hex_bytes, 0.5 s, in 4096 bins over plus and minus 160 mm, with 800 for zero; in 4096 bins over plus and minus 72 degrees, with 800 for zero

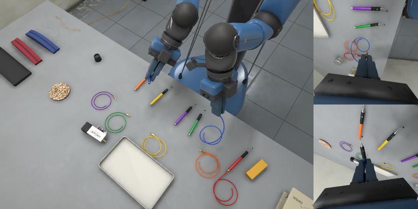R -37 606 441, -49 76 -42, 87 43 -24, 9. L 167 574 289, 13 93 -34, 78 11 61, 5. Camera 1518, -2 88 48, 100 3 0

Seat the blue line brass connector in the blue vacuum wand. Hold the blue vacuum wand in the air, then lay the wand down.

7258207C4B785D9511FEBD0456B6678EF7FA76FFFF
